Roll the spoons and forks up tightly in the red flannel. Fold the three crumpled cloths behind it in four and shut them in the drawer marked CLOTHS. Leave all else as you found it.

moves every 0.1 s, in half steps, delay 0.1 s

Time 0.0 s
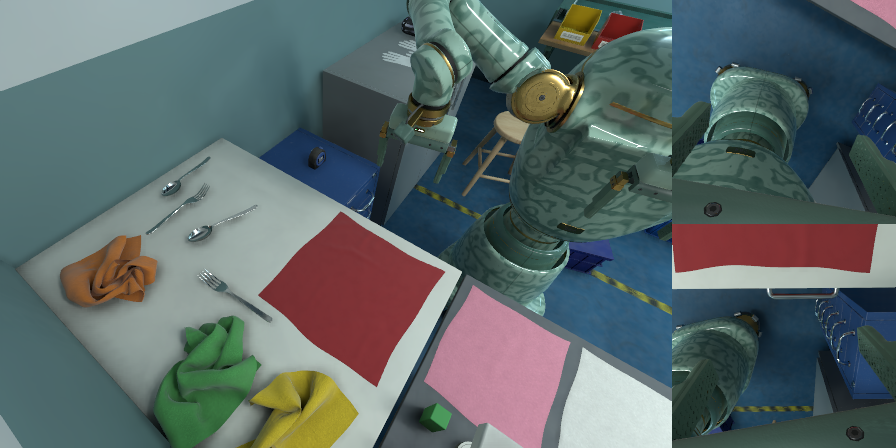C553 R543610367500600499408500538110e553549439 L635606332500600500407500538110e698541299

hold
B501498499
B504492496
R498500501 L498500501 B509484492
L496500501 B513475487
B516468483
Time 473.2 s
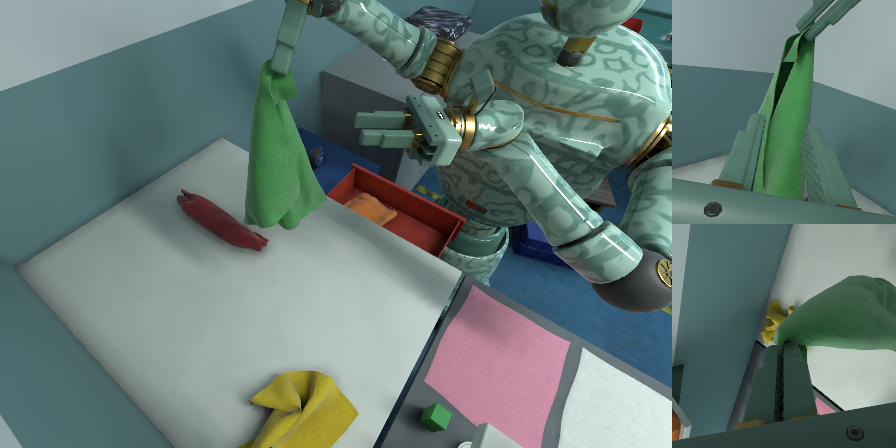C553 R486546339468577445492556582003e496548427 L511566341402490483483500599030e611595300

hold
hold
hold
hold
hold
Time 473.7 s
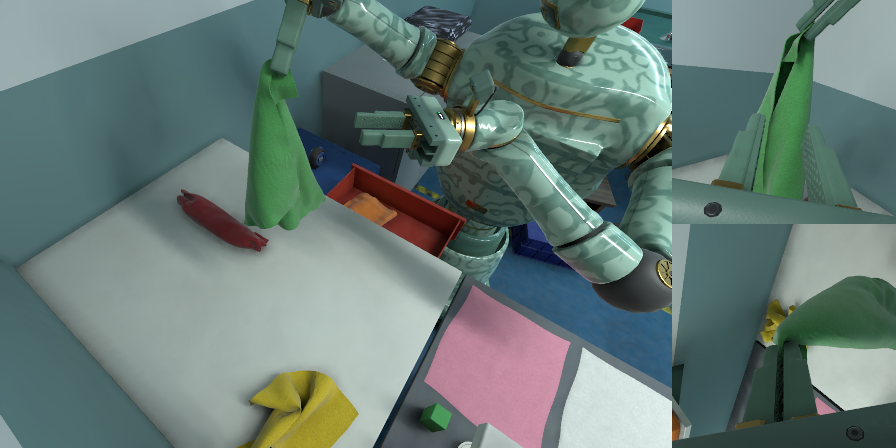C553 R486546339468577445492556582003e496548427 L511566341402490483483500599030e611595300

hold
hold
hold
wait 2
L490496497500500500497
L479494493500500500495
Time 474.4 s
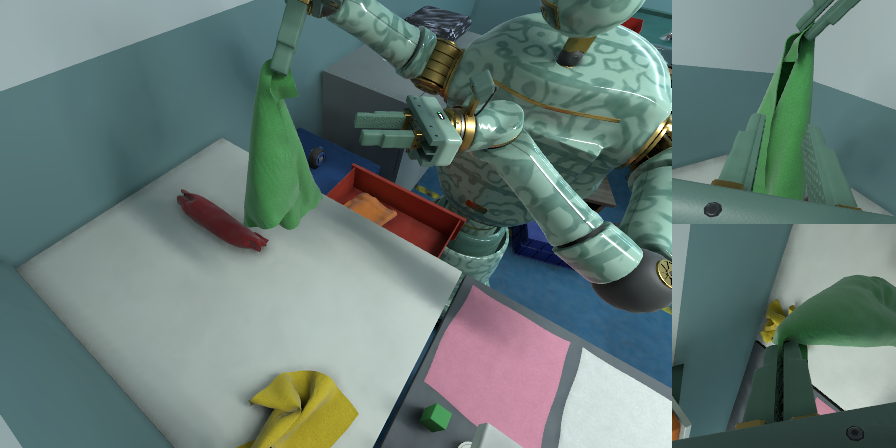C553 R486546339468577445492556582003e496548427 L511566341402490483483500599030e611595300

L467492490
L459492486500500503500e487486510
L456492486
L458492485500500503497
L456492486
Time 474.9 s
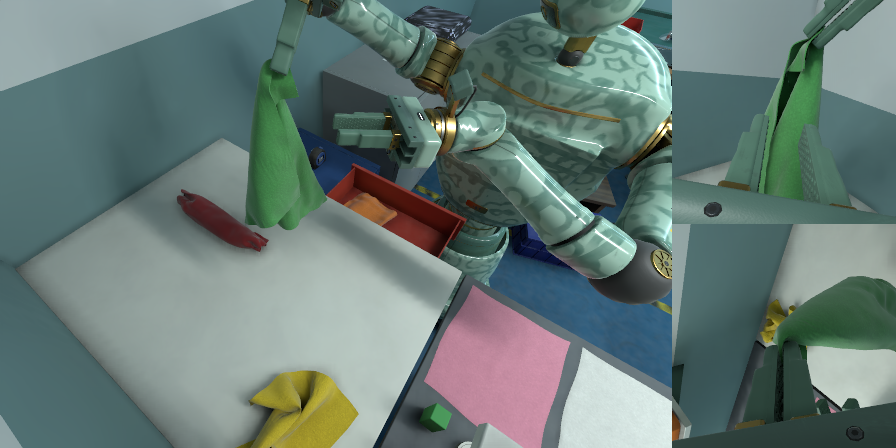C553 R486546339468577445492556582003e496548427 L502564338402489483483500599025e608592302

L456492486
L462492487498500501500
L469492489
L477494493500500503500e490488510
L484496495501500502497
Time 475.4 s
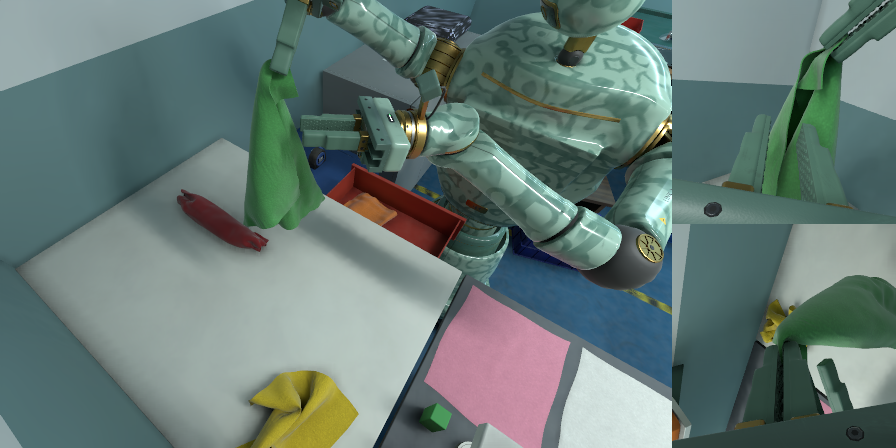C553 R486546339468577445492556582003e496548427 L491563334402488483483500599022e603590306

hold
L498498501
hold
hold
hold
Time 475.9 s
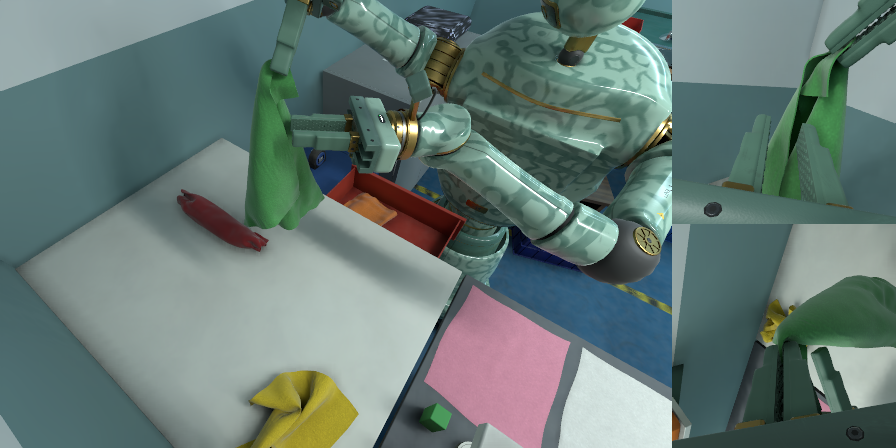C553 R486546339468577445492556582003e496548427 L489562333402488483483500599022e602588307

hold
hold
hold
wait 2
L500498500
L492498499
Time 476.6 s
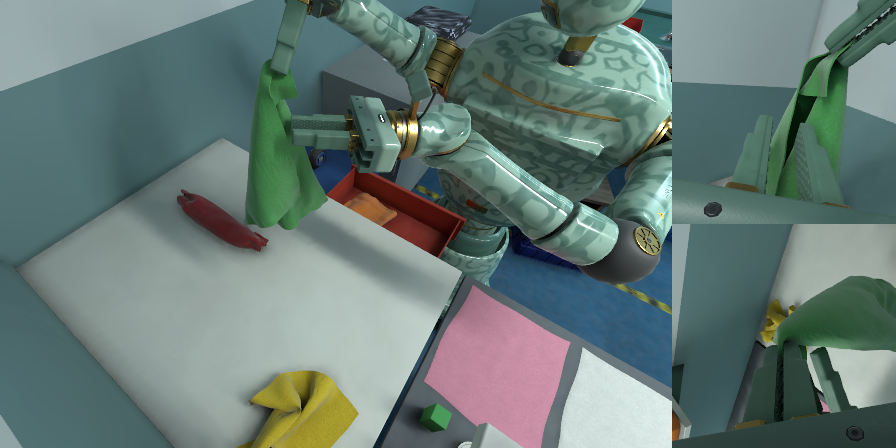C553 R486546339468577445492556582003e496548427 L489562333402488483483500599019e602588307

L482498496
L478500497498500501500
L478500497498498501497
L478500497500496503500
L479500496500494503500
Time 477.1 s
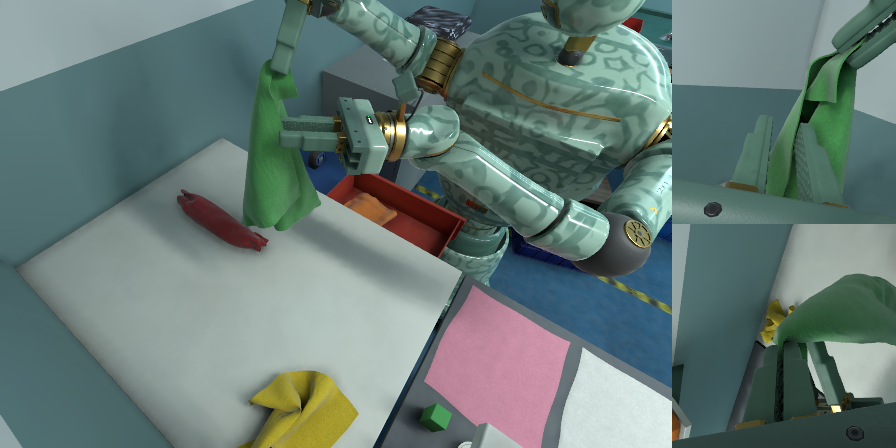C553 R486546339468577445492556582003e496548427 L484562332402487483483500598017e600588310

L488502497
hold
hold
L501498502
hold
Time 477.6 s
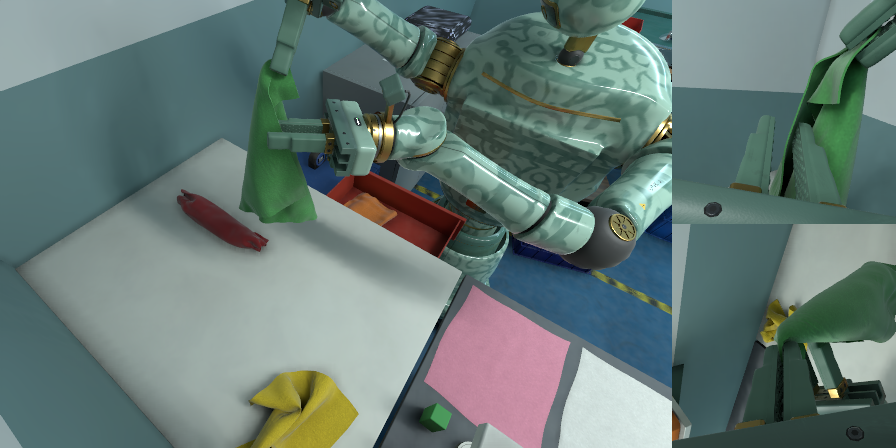C553 R486546339468577445492556582003e496548427 L481563331403486480480500598016e597588313

hold
hold
hold
hold
hold
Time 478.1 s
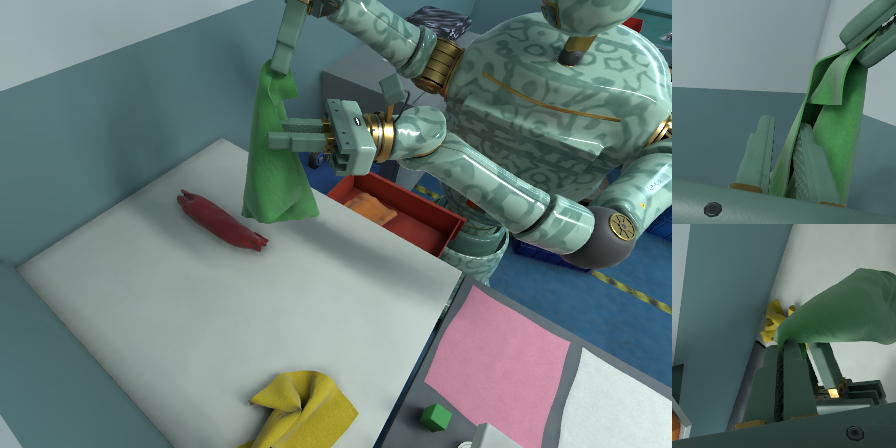C553 R486546339468577445492556582003e496548427 L481563331403486480480500598016e597588313

L502498503
hold
hold
hold
hold
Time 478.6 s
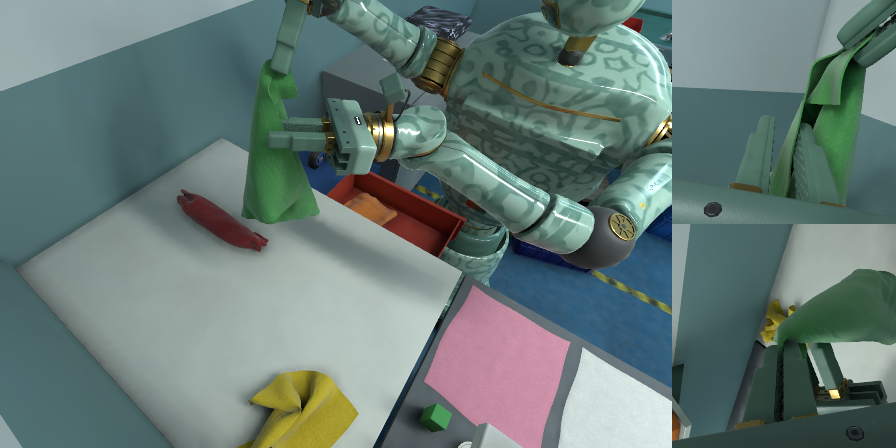C553 R486546339468577445492556582003e496548427 L481563332403486480480500598016e597588313

hold
hold
hold
hold
hold
